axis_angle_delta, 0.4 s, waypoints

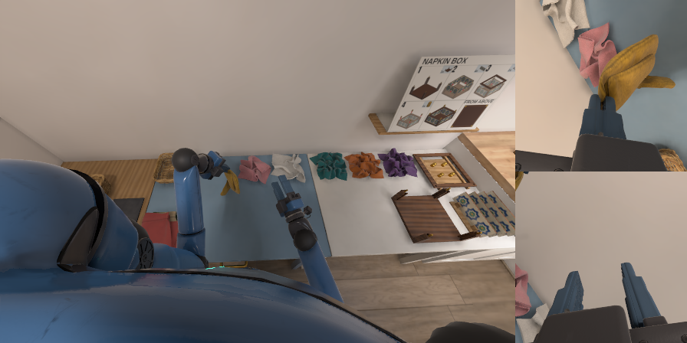R 468 36 1080, 80 58 15, 11 -38 92, 45. L 481 262 1067, 52 -24 -82, -68 46 -57, 3. Base. Camera 98 19 1690, 54 15 -83, 27 -96 0

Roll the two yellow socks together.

right position: -0.6 0.6 -0.3; rotation: 0.77 0.62 0.15 13.0
left position: 1.4 -6.9 -0.1; rotation: -0.05 0.13 -0.99 11.1; gripper: 0.2
